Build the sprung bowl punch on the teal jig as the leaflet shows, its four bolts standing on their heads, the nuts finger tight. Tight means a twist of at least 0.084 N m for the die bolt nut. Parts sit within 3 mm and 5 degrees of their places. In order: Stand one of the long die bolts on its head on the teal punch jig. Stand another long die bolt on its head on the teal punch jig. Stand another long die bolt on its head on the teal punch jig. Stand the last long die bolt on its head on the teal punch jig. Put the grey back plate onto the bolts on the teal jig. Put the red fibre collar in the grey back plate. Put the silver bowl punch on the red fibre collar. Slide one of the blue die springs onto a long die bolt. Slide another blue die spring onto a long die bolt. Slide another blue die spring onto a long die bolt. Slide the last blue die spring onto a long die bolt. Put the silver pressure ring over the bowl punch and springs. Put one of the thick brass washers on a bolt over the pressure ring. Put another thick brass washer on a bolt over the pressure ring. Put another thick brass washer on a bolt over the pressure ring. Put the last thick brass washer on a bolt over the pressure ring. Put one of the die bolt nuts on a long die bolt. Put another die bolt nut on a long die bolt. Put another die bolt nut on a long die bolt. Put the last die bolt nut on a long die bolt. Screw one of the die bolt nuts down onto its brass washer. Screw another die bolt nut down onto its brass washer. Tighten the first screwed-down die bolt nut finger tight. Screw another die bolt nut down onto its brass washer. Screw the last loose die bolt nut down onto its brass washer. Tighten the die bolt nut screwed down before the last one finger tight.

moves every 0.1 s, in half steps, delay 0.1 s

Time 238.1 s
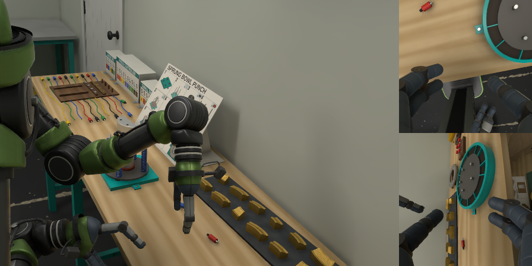C526 R479662416593535486462588471060t500461645i512538646m488538646e440640337 L507646436500600506517506402059t500539645i512462646m488462646e433635470

B500434500
B500436500
B500438500
B501440501
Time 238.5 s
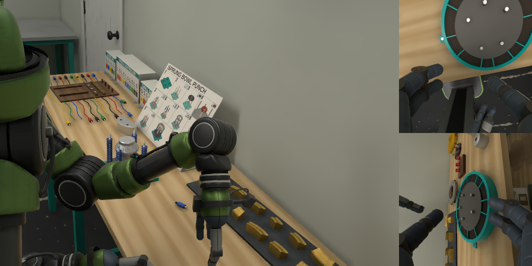C526 R492662392593535486462588471060t500461645i512538646m488538646e453640313 L520646412500600506517506402059t500539645i512462646m488462646e446635447

B501442501
B500445500
B499448500
B500451500
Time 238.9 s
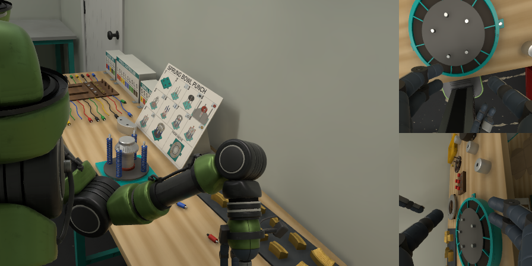C526 R504662372593535486462588471060t500461645i512538646m488538646e465640293 L531646392500600506517506402059t500539645i512462646m488462646e457635426

B500454500
B500457500
B500461500
B500465500
